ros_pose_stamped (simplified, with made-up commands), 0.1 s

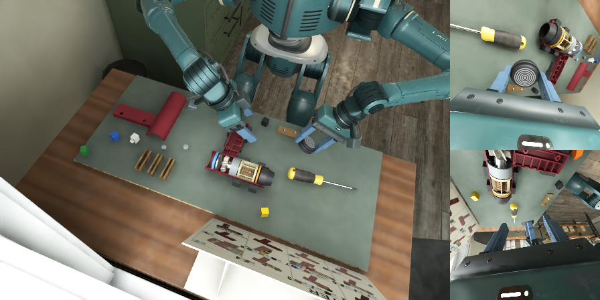R 498 9 202, -24 51 -83, -91 -42 1, 73. L 431 170 114, 21 -43 -88, 11 -88 46, 56. Base. Camera 973 99 839, -51 -16 -85, -36 93 3
right_pose: {position: {x: 0.4978, y: 0.0085, z: 0.2019}, orientation: {x: -0.806, y: 0.515, z: 0.249, w: 0.156}}
right_gripper: {position: 0.0729}
left_pose: {position: {x: 0.4312, y: 0.1701, z: 0.1143}, orientation: {x: 0.966, y: 0.077, z: 0.093, w: 0.230}}
left_gripper: {position: 0.0555}
base: {forward: 0.0000, left: 0.0000, turn_left: 0.000}

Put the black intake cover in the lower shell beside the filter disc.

right_pose: {position: {x: 0.4954, y: 0.0126, z: 0.2054}, orientation: {x: -0.808, y: 0.503, z: 0.259, w: 0.165}}
left_pose: {position: {x: 0.4542, y: 0.1132, z: 0.1319}, orientation: {x: 0.926, y: 0.141, z: 0.106, w: 0.335}}
left_gripper: {position: 0.0532}
base: {forward: 0.0000, left: 0.0002, turn_left: 0.001}
